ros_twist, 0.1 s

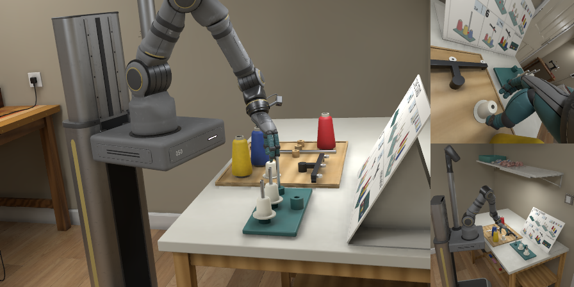R 372 109 831, 0 0 -100, 72 -69 0, 50, tips 13 8 104, 18 71 105, 3 70 105. Base. Camera 1057 -1073 1246, -57 78 -26, 82 57 -9

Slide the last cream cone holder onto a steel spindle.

twist: {linear: {x: -0.001, y: 0.001, z: -0.050}, angular: {x: 0.00, y: 0.00, z: 0.00}}
gripper: {position: 0.041}
thumb: {thumb_x: 0.000, thumb_y: 0.030, thumb_z: 0.000}
index: {index_x: 0.000, index_y: -0.020, index_z: 0.000}
middle: {middle_x: 0.000, middle_y: -0.020, middle_z: 0.000}
cmd_vel: {linear: {x: 0.000, y: 0.000}, angular: {z: 0.00}}
